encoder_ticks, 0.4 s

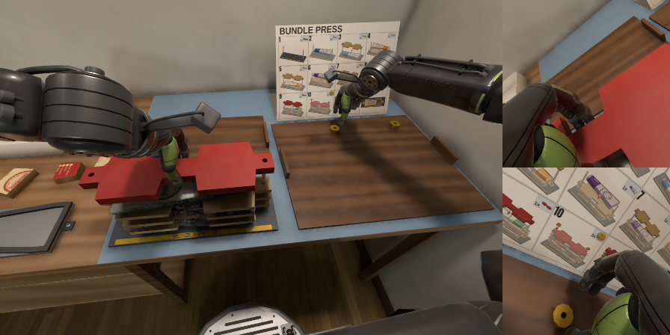R joints 105 54 -118 78 74 -50 51, 620 -400 74, 0 0 -100, 95 -30 0, 46, tips 15 16 124, 24 77 125, 6 77 125, -10 40 66, -21 39 60. L joints 129 34 -111 132 77 -71 96, 394 73 177, 0 -3 -100, -100 7 0, 40, tips 15 -16 124, 24 -70 125, 7 -71 125, -10 -43 56, -22 -42 51. Torso joints 308. Base. Head -10 49. Camera 99 -15 493, 64 -12 -76, -18 -98 0
3247,2658,709,2931,2887,1478,2631,46,15,16,124,24,77,125,6,77,125,-10,40,66,-21,39,60,3514,2440,789,3545,2925,1243,3144,40,15,-16,124,24,-70,125,7,-71,125,-10,-43,56,-22,-42,51,308,0,0,2048,1931,2608

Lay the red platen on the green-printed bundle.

3247,2658,709,2931,2887,1478,2631,46,15,16,124,23,78,126,6,77,125,-10,40,66,-21,39,60,3511,2438,788,3547,2920,1243,3148,25,18,-49,115,22,-52,120,6,-54,119,-11,-43,55,-21,-41,52,308,0,0,2048,1931,2608
